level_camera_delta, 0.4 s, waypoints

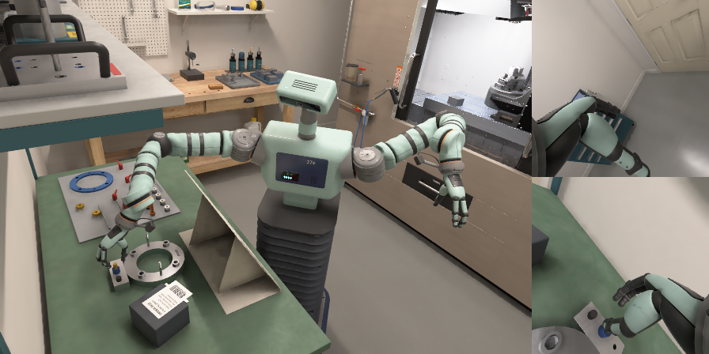R -416 785 815, -1 100 -1, -79 -1 -62, 30, tips 13 17 105, 21 60 106, 6 59 105. L 539 577 835, 0 100 0, -18 0 98, 81, tips 13 10 103, 18 -89 104, 3 -90 105. Base. Camera 882, 2 50 87, 100 -5 0

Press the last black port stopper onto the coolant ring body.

R490477573500534500503t499499500i500502500m499503501 L500500500500500500500 B500500500
